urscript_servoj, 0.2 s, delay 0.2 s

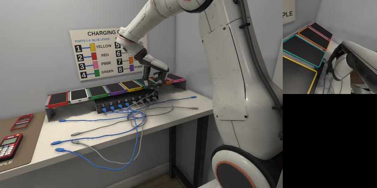R joints -5 16 93 -64 93 81, 620 -83 73, 4 2 -100, -4 -100 -2, 0, tips 23 57 155, 27 73 157, 9 64 89, -14 61 79, -32 59 72. Torso joints 310. Base. Camera -71 268 343, 87 -34 -36, -39 -92 -7
servoj([-0.0867, 0.2761, 1.6201, -1.1254, 1.6149, 1.4141])
rq_move(255)
set_thumb([0.023, 0.057, 0.155])
set_index([0.027, 0.073, 0.157])
set_middle([0.009, 0.064, 0.089])
set_ring([-0.014, 0.061, 0.079])
set_little([-0.032, 0.059, 0.072])
set_torso([0.310])
set_base([0.000, 0.000, 0.0000])

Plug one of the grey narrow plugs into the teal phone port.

servoj([-0.0871, 0.2900, 1.5983, -1.1275, 1.6217, 1.4071])
set_thumb([0.028, 0.077, 0.143])
set_index([0.031, 0.055, 0.145])
set_little([-0.031, 0.059, 0.072])
set_base([0.000, 0.000, 0.0002])
